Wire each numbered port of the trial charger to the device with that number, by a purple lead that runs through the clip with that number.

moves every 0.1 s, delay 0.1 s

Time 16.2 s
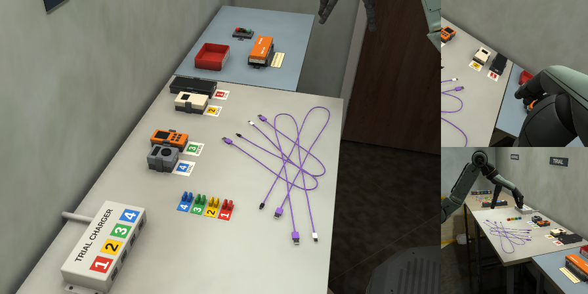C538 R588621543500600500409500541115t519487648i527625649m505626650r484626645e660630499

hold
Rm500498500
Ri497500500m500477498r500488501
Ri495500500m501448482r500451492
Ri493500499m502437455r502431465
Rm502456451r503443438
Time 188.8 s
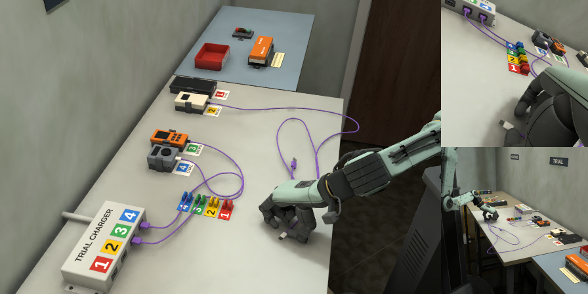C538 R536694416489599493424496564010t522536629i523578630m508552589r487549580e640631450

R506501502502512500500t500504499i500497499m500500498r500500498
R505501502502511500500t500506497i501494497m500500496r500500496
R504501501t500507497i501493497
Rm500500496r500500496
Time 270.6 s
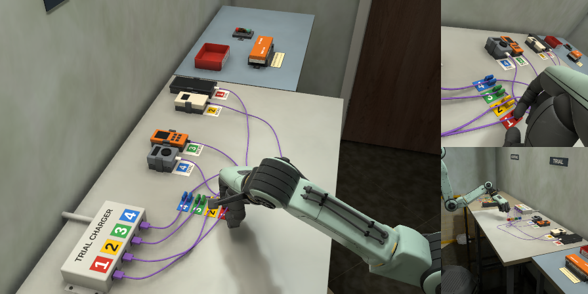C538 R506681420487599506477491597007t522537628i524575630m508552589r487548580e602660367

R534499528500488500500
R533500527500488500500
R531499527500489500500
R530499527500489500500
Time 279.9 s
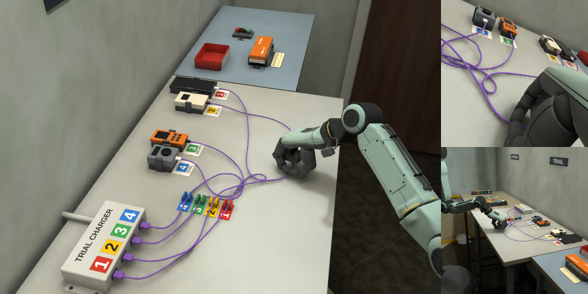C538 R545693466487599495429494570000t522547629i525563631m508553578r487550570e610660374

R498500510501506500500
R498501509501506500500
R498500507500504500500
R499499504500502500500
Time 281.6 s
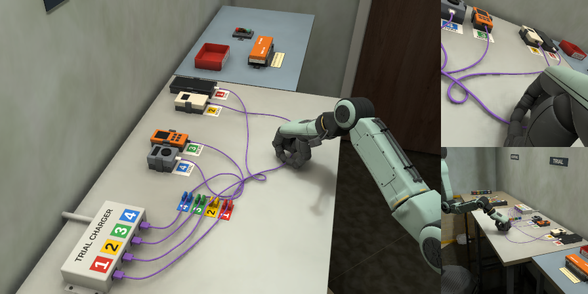C538 R545693476486599498439493579000t522547629i525563631m508554577r487551569e607659379

hold
Rt501502499i501498498m500499502
Rt500495500i499506499m500499506r500499504
Rt500487501i498515499m500497507r500498508
Rt500485501i498517500m499499509r500498508
Rr500499506
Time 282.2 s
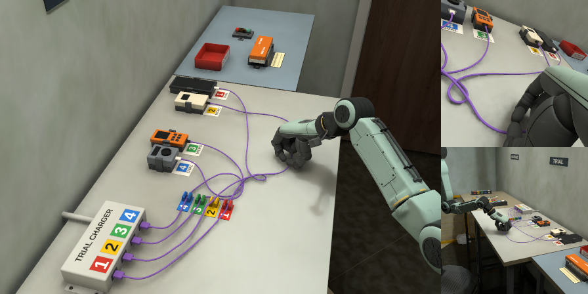C538 R545693476486599498439493579000t522542629i524570630m508552583r487549574e607659379

Rt500495499m500501504
hold
hold
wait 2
R500489500t500503500i500496500
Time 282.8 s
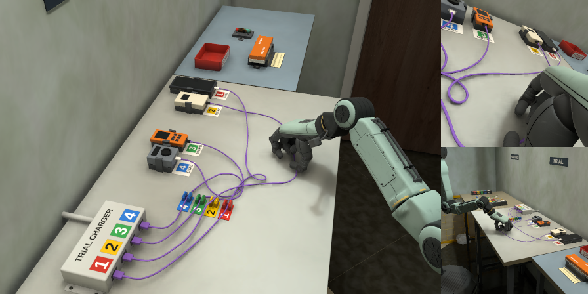C538 R545693476486599498439493579016t522531628i523581631m508552589r487548580e607659379

R499477499t500505500i500495500
R491474492500498500500i501495500
R481478484500496500500i500497500
R474487477500494500500
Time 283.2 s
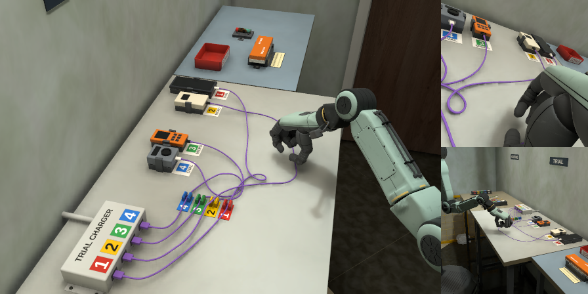C538 R543686475486599498438493578010t522535628i523576631m508552589r487548580e606659380

R469495473499493500500t500497500
R466498471499492500500t500500499i500497498m500500499r500500499
R466498471500492500500t500499500i500500499m500501500r500501500
R467499471500492501500i500499500
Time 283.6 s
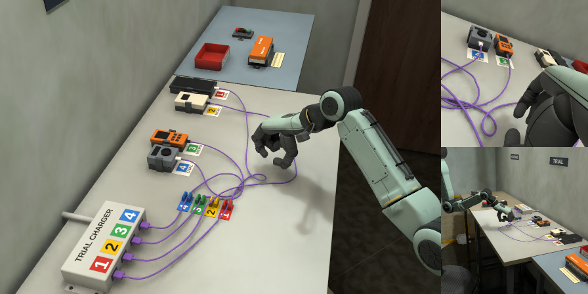C538 R530682463487599497430493572009t522535628i524574630m508552589r487548579e604659379

R467499470499492501500t500502500i500498500m500500499r500500499
R466498470499492501500t501506498i501494498m500500496r500500496
R466498471500492501500t500501500i500502500m500500501r500500501
R467499472500492500500t500500501r500500502
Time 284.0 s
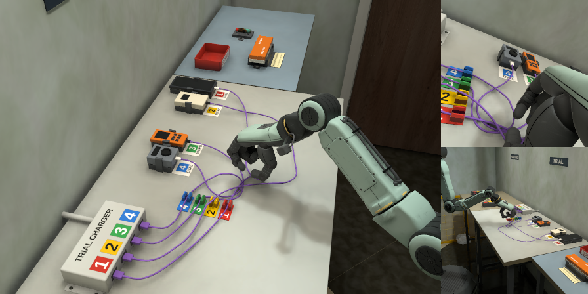C538 R515681450487599495422493563005t522538628i524572629m508553587r487549578e601659378

R468499472499492500500
R469499474499493501500
R473501476500494501500
R478503480500495501500
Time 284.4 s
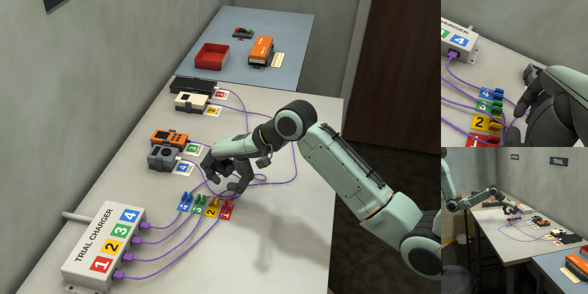C538 R500681438488599494416493553007t523538629i524575630m508553590r487549580e596658378

R482505485499496501500
R486507489499497500500
R489507491500497500500
R494504495
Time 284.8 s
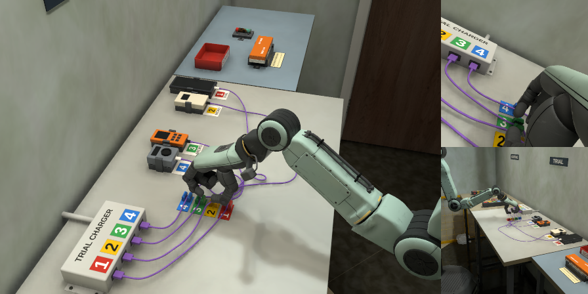C538 R492683431489599492412494548007t523538629i524575630m508553590r487549580e593657378

R498501498
R500500500
hold
R500501501
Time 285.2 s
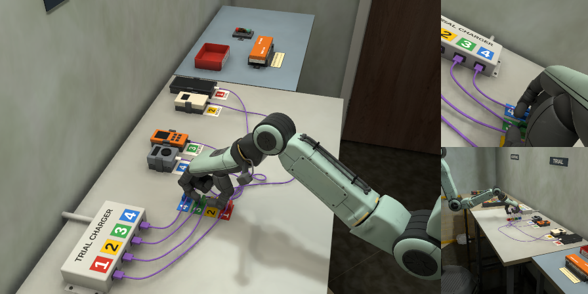C538 R490684429488599492412493546007t523538629i524575630m508553590r487549580e593657378

R500506503503500499500
R501512504506500497500
R501513504506500497500
R501511503
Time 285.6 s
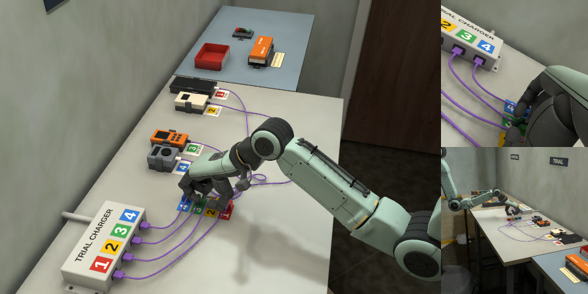C538 R490688431491600498411493546007t523538629i524575630m508553590r487549580e593657377

R500509501
R500507500501500500500
R500503500
hold
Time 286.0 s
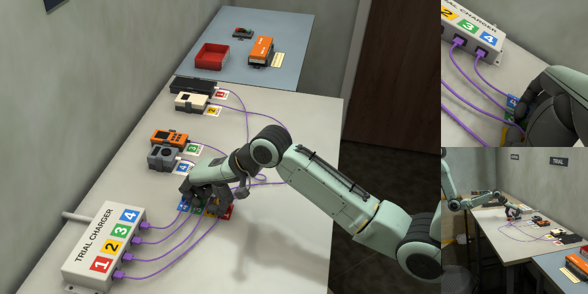C538 R491691431492600500411493546007t523538629i524575630m508553590r487549580e594658376

hold
Rt500504500i500497501
Rt500505500i500496501
Rt500505500i501495500
Ri501495500
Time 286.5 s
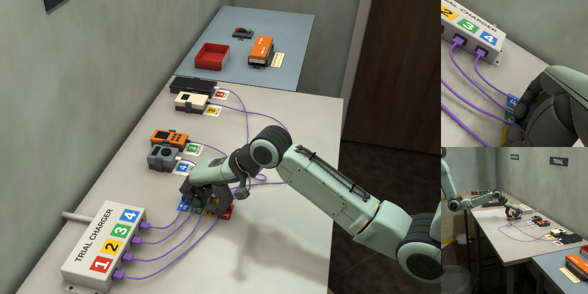C538 R491691431492600500411493546003t523541629i524573631m508553590r487549580e594658376

Rt500502500i501495500
Rt500502500i500495500
Rt500503500i500495500
Rt500504500i501495500
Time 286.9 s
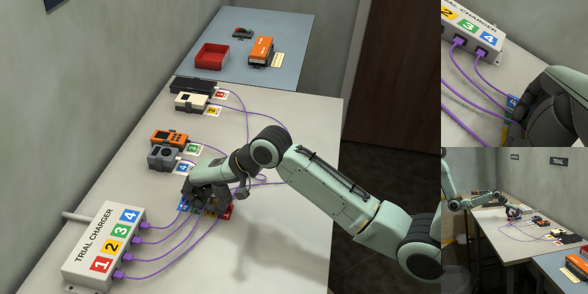C538 R491691431492600500411493546000t523544629i525567631m508553590r487549580e594658376

Rt500504500i501495499
Rt500505499i501494498
Rt500501499i500498499
Rt500504497i501495497m500500498r500500499
Rt500507495i501493495m500499496r500500496
R501501500499498500500t501509495i502491495
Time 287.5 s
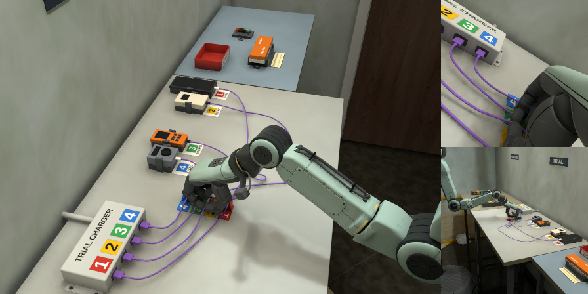C538 R491691431492600500411493546000t523546629i525563631m508553589r487549579e594658376

R504502499497495501500m500500496r500500496
R505503499495492502500i501493496m500500496r500500497
R505504499495491502500m500500496r500500497
R503504498496492501500t500508496m500500496r500501497
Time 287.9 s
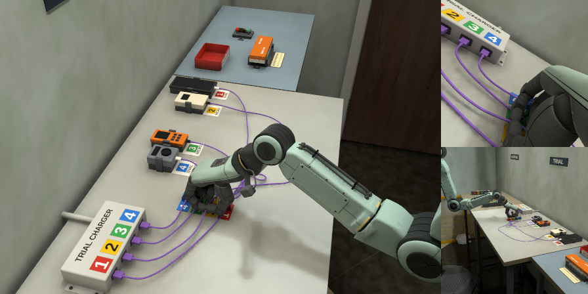C538 R492692431491599495408493540000t524547628i527561630m508552584r487549574e595658377

R501503495497494501500m500500496r500501497
R499502494m500500496r500501497
R499501493500498500500r500501497
R499500494m500501498
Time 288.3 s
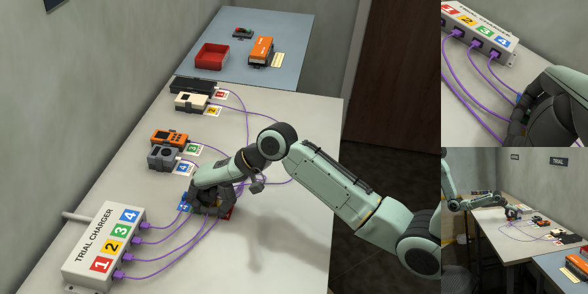C538 R492693429489599490405493532000t523547628i526561630m508552579r487550570e595658378

Rr500501498
Rm500502498
R500500500m500501499
hold
Rt500506497i500495497m500500501r500500501
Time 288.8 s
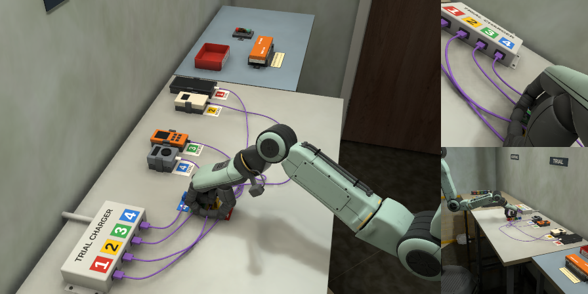C538 R492693427490599491405493530000t523547628i526561630m508554576r487551567e595658377

Rt499499499i499503499m500499506r500499505
Rt499491501i498513500m500500508r500500508
Rt500488501i498515501m500499507r500498510
Rt500490501i498512501m500500504r500498507
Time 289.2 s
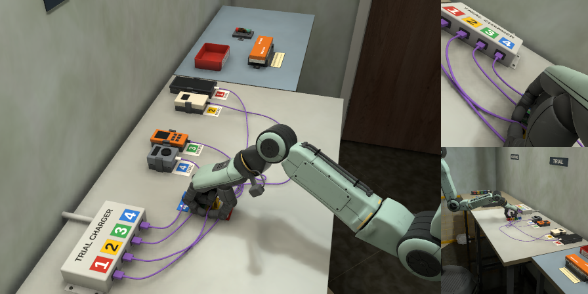C538 R492693427490599491405493530000t522542628i524570630m508553583r487550574e595658377

Rt500495500i499505500m500500503
Rt500499500i500501500m500500505
hold
hold
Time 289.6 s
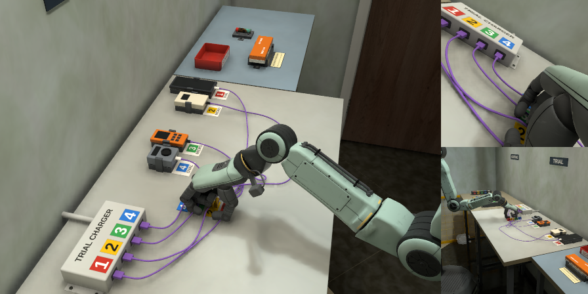C538 R492693427490599491405493530011t522536629i523578631m508553588r487548579e595658377

hold
R498497501499501500500
R495494503499502500500
hold
hold
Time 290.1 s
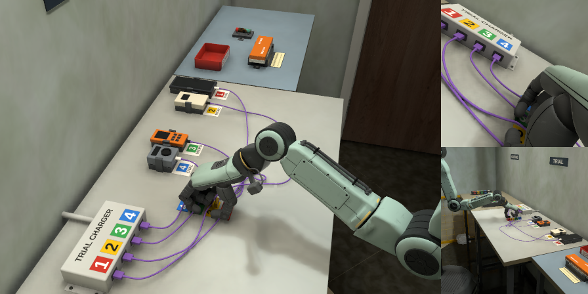C538 R491692428490599490405493532010t522536629i523578631m508553589r487548579e594657378

hold
hold
Rt500503500i500496500
Rt500505500i501495500
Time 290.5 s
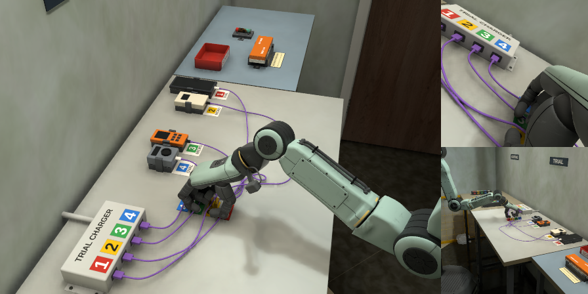C538 R491692428490599490405493532010t522536629i523578631m508553589r487548579e594657378

Ri501495500
Ri501495500
Ri500495500
Rt500501500i500495500
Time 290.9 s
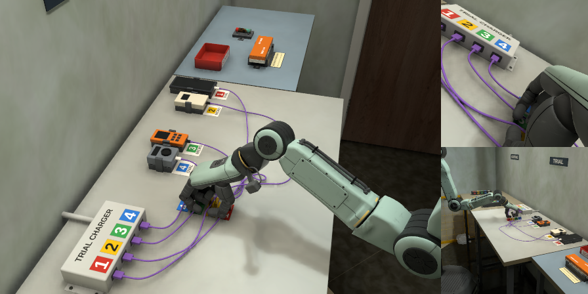C538 R491692428490599490405493532003t522540629i524571631m508553589r487548579e594657378

Rt500503500i501495500
Rt500504500i501495500
Rt500504500i501496500
Rt500504500i500496499
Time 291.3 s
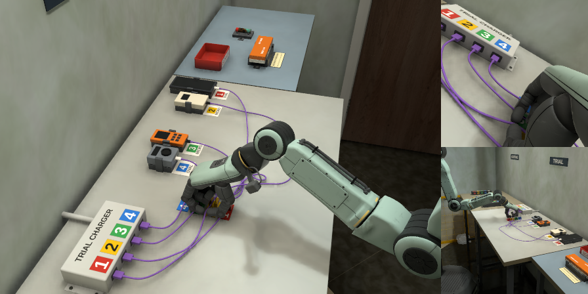C538 R491692428490599490405493532000t522543629i525565631m508553589r487548579e594657378

Rt500505500i501495499
Rt500505499
Rt500502498i500498498
Rt500506496i500494496m500499498r500500499
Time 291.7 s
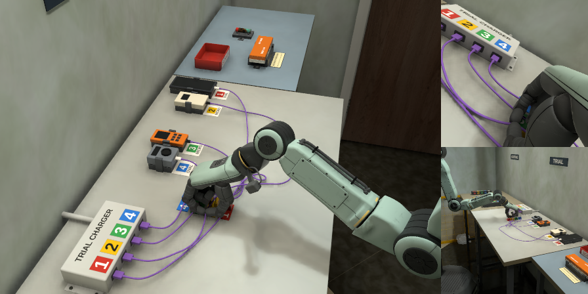C538 R491692428490599490405493532000t522545630i526563632m508553589r487548579e594657378

Rt501509495i501492495m500499496r500500496
Rt501510495i502491495
R501501499m500500496r500500496
R502503499501500500500m500500496r500500497
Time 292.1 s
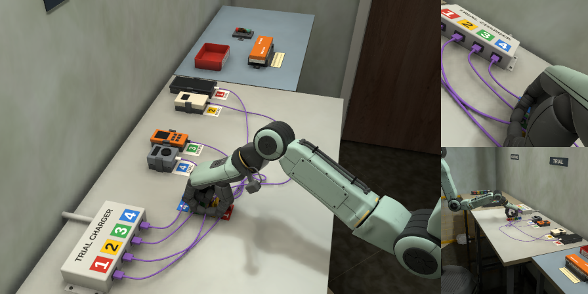C538 R491692428490599490405493532000t523546629i526562630m508552586r487548576e594657378

R501504497m500500496r500500497
R500503493m500500496r500501497
R498501491500501500500m500500496r500501497
R497500490500502500500m500500496r500501497
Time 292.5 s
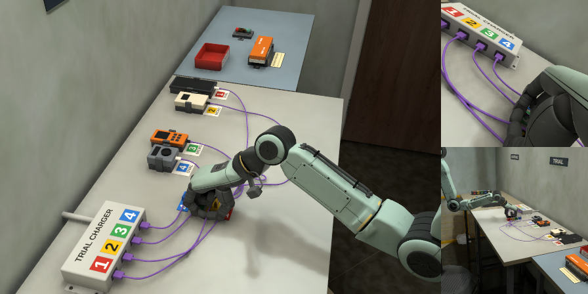C538 R491693426490599491406493532000t523546629i526561630m508552580r487549572e595658377

R497500489500503500500m500501497r500501497
R496501488500503500500
R495501489500502500500m500502499r500501498
R495500489500502500500m500501499r500502499
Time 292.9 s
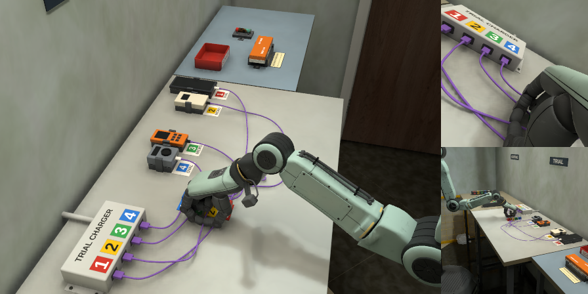C538 R489694421489599491407493536000t523546629i526561630m508553577r487550568e596658375

R495499489500503500500
R495499488500503500500
R497500491
hold
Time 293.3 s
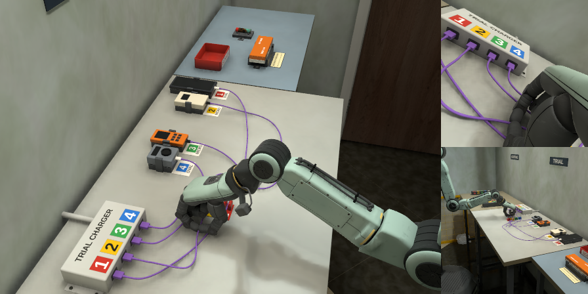C538 R487693416489599492408493540000t523546629i526561630m508554576r487552567e596659373

hold
hold
Rt500507496i500494496m500500501r500499501
Rt500500498i499503499m500499506r500498505
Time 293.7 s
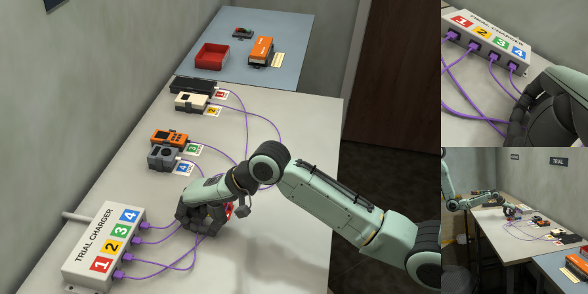C538 R487693416489599492408493540000t523546629i526561630m508554576r487552567e596659373

Rt500491500i498513500m500499510r500496509
Rt500488501i498516500m500499506r500498507
Rt500489501i498513500r500499507
Rt499495500i499505500m499500505
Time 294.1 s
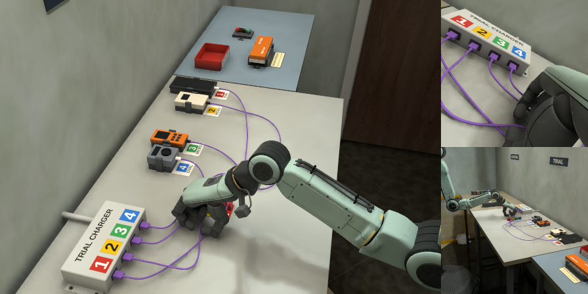C538 R487693416489599492408493540008t523537629i524576630m508553584r487549576e596659373

Rt500498500
hold
hold
hold
R504499498
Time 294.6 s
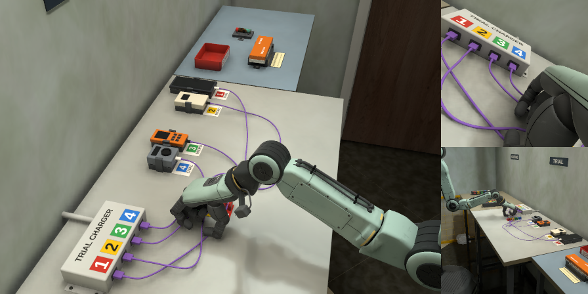C538 R487693416489599492408493540012t522534629i523579630m508553589r487548579e596659373

R508498496500501501500
R511494496
R512489497
R513481502499501500500t500501500
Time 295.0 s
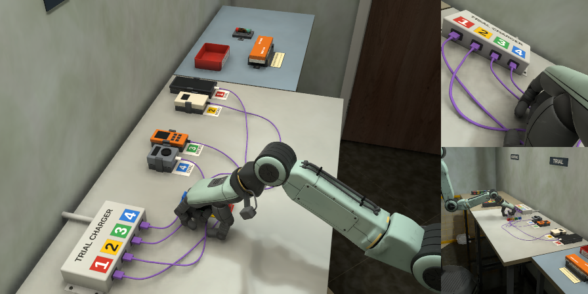C538 R490692415488599492409492540012t522534629i523579630m508553589r487548579e599659371

R516474507499502499500
R520475513500503499500
R523480518500503500500
R524488520500502500500
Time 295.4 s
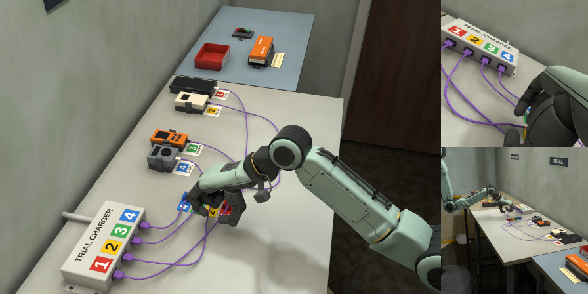C538 R497682417488599492410493543012t523535629i523579630m508553589r487548579e602660371

R524494521500502499500
R524498522500502499500
R524498522500502500500
R525497521500502500500
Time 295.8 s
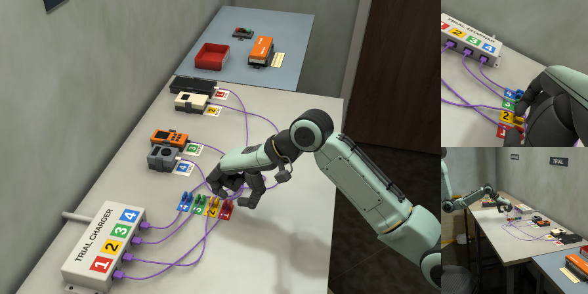C538 R508679426488599492412493546012t523535629i523579630m508553589r487548579e604660371

R525497521500503499500
R524498522
R524498522500502500500
R524497522500502500500
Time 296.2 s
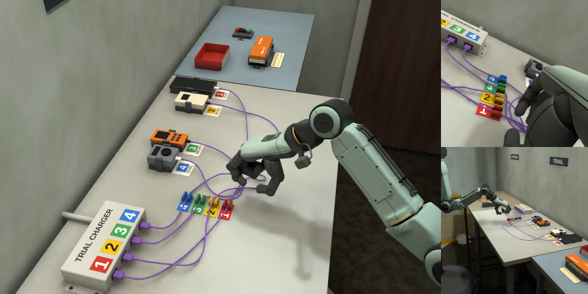C538 R519678436487599492413493549012t523535629i523579630m508553589r487548579e607660371

R524497521500502499500
R520498518500502499500
R516499514500502499500
R509499508
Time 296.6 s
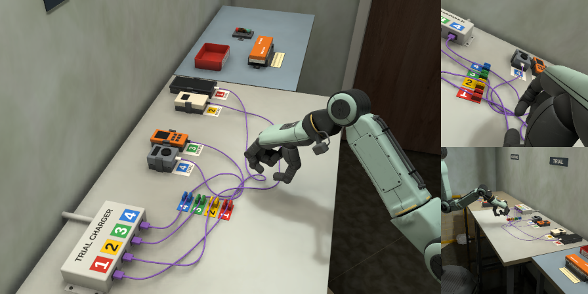C538 R529677445487599492415493552012t523535629i523579630m508553589r487548579e608660373

hold
R500500500501500500500
hold
hold
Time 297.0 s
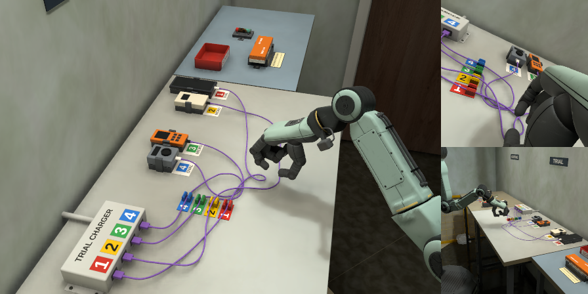C538 R532676447487599493415493552012t523535629i523579630m508553589r487548579e608660373

R490501494500499500500t500501500i500499500
R479503489500497500500t500500499
R469504484500496500500t500502499i500497499m500500499r500500499
R463504480500495500500t499500500i500499500m500500501r500500501
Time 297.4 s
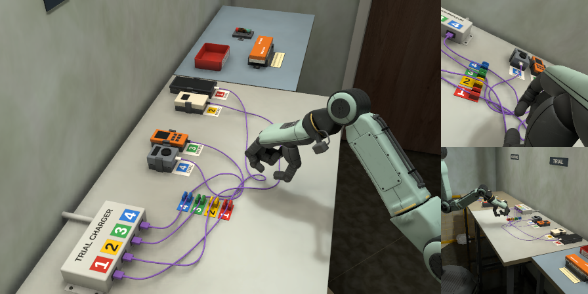C538 R528677445488599493414493551011t523535629i523578630m508553589r487548579e607660373

R460505478500494500500m500500501r500500501
R460505478500494500500t500503499i500497499m500500499r500500499
R460505479500495500500t501500500i500499500m500500501r500500499
R461505479500495501500t501500500i500499500m500500501
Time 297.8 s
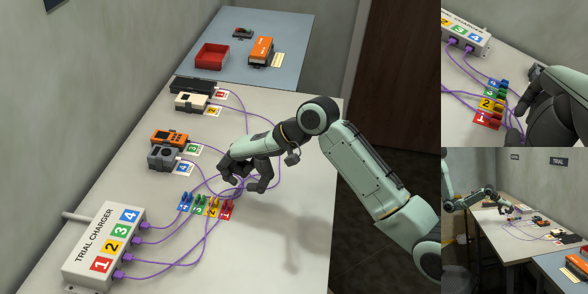C538 R510679436489599492410494543009t522536628i523577630m508552589r487548580e602659376

R466508480499495501500t500503499i500497499m500500499r500500499
R472512484499495501500t500499500i500500501m500501500r500500501
R482515489500496501500t500502500i501498500m500500499r499500500
R490516493500497501500t500499501i500500501m500500501r500500501
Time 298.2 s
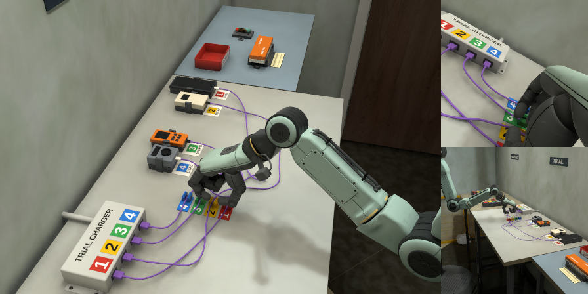C538 R495683427490599491407494536006t523538628i524575630m508552588r487548579e595658377

R495515496t500501500i500498499
R498513498t499500500i499501500
R500510499
R500507500
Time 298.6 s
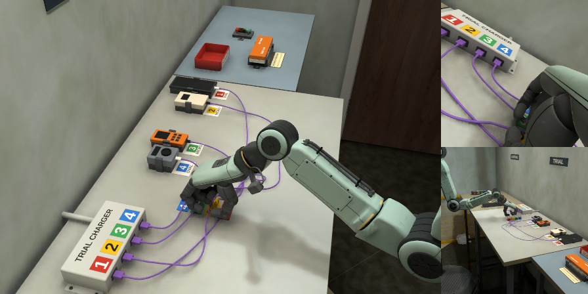C538 R492690425490599490406494534006t522538628i524574630m508552589r487548580e595658376

R501505500
R501502500
hold
hold
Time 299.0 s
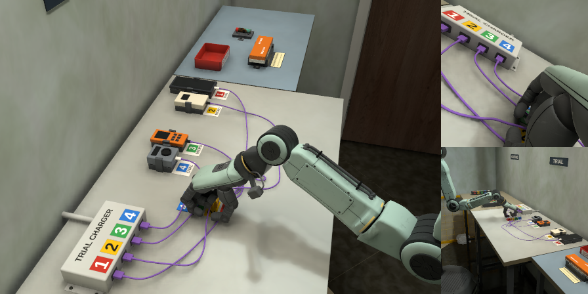C538 R492692425489599490406493534007t522538628i524575630m508552589r487548580e596658376

Rt500501500i500499500
Rt500504500i500495500
hold
Ri500495500
Rt500502500i500495500
Rt500502500i500495500
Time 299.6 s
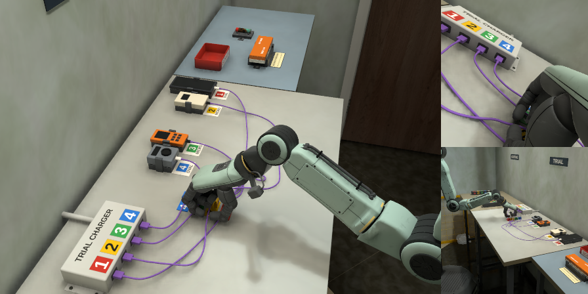C538 R492692425489599490406493534001t522542628i524571631m508552589r487548580e596658376

Rt500503500i500495500
Rt500503501i500495500
Rt500504501
Rt500504500i500498500
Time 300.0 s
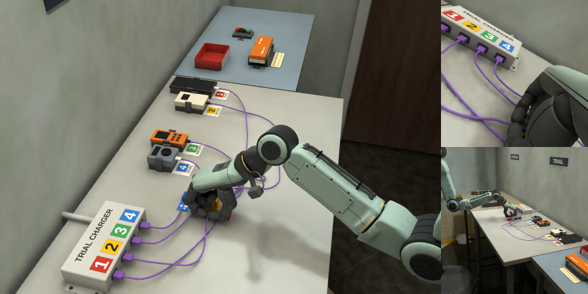C538 R492692425489599490406493534000t522545629i525565631m508552589r487548580e596658376

Rt500505499i500498499
Rt500505499i501495498
Rt500505499
Rt501503498i501496498
Rt501506496i501493496m500500497r500500497
Rt501509494i502490494m500500496r500500496
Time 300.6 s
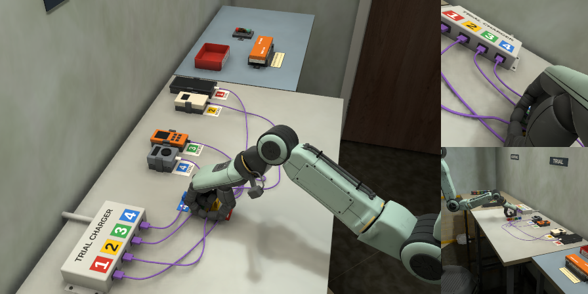C538 R492692425489599490406493534000t522547630i525564632m508552589r487548579e596658376

R500502499500499500500m500500496
R500505497500498500500m500500496r500500497
R500504494501497500500t501510495m500500496r500500497
R499501491m500500496r500500497
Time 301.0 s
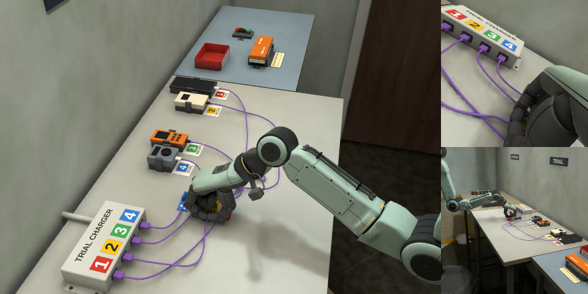C538 R492693424490599490405493532000t523547630i526563632m508552584r487548575e596658376

R499499489500497500500m500500496r500501497
R500499487500496500500m500500496r500501497
R501499486500496500500m500500497r500501497
R502499485499495500500m500501497r500501497
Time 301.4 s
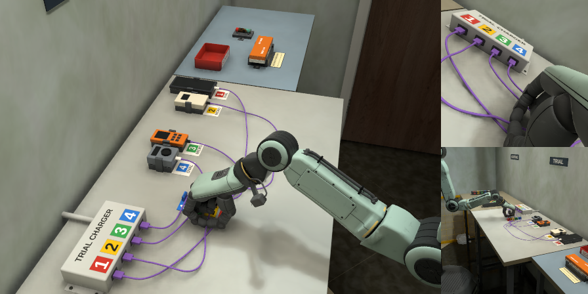C538 R492693419490599491404493527000t523548630i526563632m508553578r487549571e597659374

R503499485499495500500
R504500484500495500500m500501499r500501498
R505500484500494500500r500502499
R505500484500494500500
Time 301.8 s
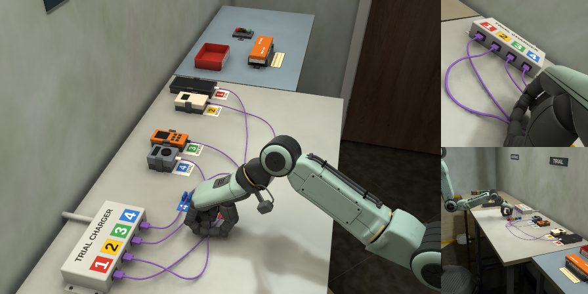C538 R494693412491599490402493519000t523548630i526563632m508554576r487551568e599659372

R505500485500495500500
R506501486499495500500
R505501487499496500500
R504501488500496500500
